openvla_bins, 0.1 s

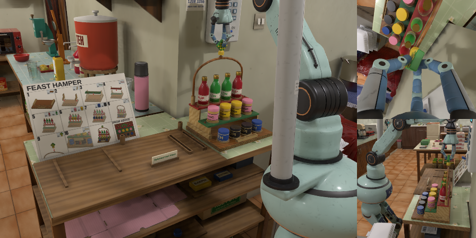R 193 -342 1389, 3 91 42, -51 -35 79, 8, tips 0 -20 146, 5 7 142, -6 5 146. Base. Camera 634, 3 -92 -40

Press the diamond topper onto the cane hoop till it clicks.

128 130 129 128 128 128 28 128 128 128 128 128 128 128 128 128 128 128 128
